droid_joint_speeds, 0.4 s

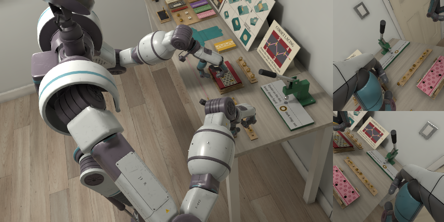R joints 39 55 -47 129 35 -70 40, 539 -168 155, 1 0 -100, 94 35 0, 11, tips 24 36 134, 26 80 136, 8 54 93. L joints 20 34 -19 128 30 -85 17, 540 167 156, 1 -1 -100, -94 35 -1, 11, tips 25 -36 133, 26 -80 135, 8 -54 93. Torso joints 557. Base. Camera 190 -1028 1293, 6 69 -72, 95 -26 -17

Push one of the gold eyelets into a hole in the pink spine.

[0.02, -0.37, -0.13, -0.32, -0.30, -0.05, 0.05, 0.91, 0.000, 0.000, 0.000, 0.000, 0.000, 0.000, 0.000, 0.000, 0.000, 0.00, 0.00, 0.00, 0.00, 0.00, 0.00, 0.00, 0.91, 0.000, 0.000, 0.000, 0.000, 0.000, 0.000, 0.000, 0.000, 0.000, 0.000, 0.001, 0.000, 0.001]
